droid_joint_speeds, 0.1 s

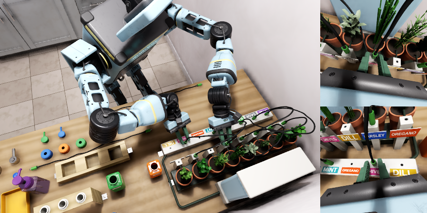R joints 133 29 -117 118 45 -82 114, 567 -148 923, 72 -18 -67, -25 -97 0, 23. L joints 127 8 -103 71 67 -45 50, 710 -50 985, 66 -34 -67, -46 -89 0, 23. Torso joints 387. Base. Camera 684 -471 1833, -31 36 -88, 73 68 2

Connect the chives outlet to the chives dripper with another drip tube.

[0.06, -0.02, 0.07, 0.14, 0.13, -0.15, 0.03, 0.74, 0.08, 0.16, 0.01, 0.33, -0.11, -0.09, 0.19, 0.74, 0.000, 0.000, 0.000, 0.00]
